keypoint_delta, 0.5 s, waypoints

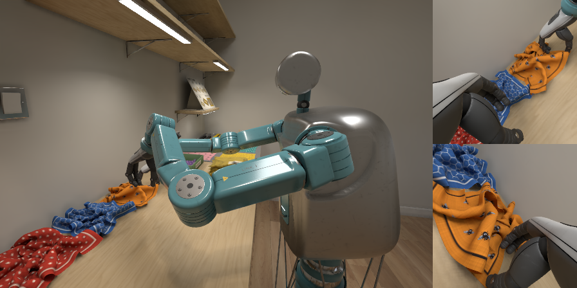R -313 423 950, -2 100 0, -99 -2 -16, 50, tips 15 15 124, 21 79 126, 4 80 125. L -241 293 686, 9 100 3, 94 -7 -33, 45, tips 15 -17 124, 21 -77 125, 4 -77 125. Base. Camera 1220, 0 22 98, 100 -1 0

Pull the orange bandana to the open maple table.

R500505500504500501495500499t500500500i500500500m500500500 L500500500496500502504500499t500500500i500500500m500500500 B500500500
